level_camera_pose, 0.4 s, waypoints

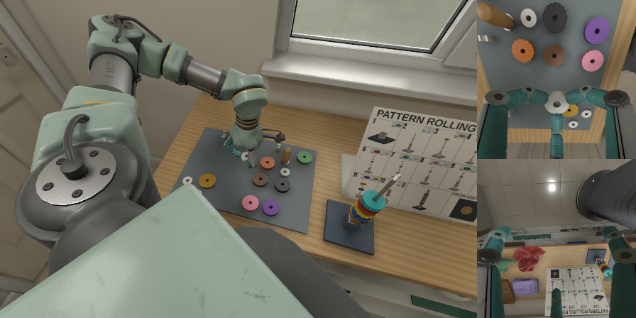R 536 228 -131, 0 100 0, -67 0 74, 142, tips 0 -82 147, 71 41 147, -71 41 147. L 23 562 434, 0 100 0, 26 0 -96, 28, tips 0 23 132, 19 -11 132, -19 -11 131. Base. Head 48 52. Camera 693, 0 79 61, 100 0 0
R634557217500600500433500574142t500500500i500500500m500500500 L506640358500600500526500404028t500500500i500500500m500500500 B500500500 E500500

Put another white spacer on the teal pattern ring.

L535618342500600500526500404013t500496498i494503497m506503497
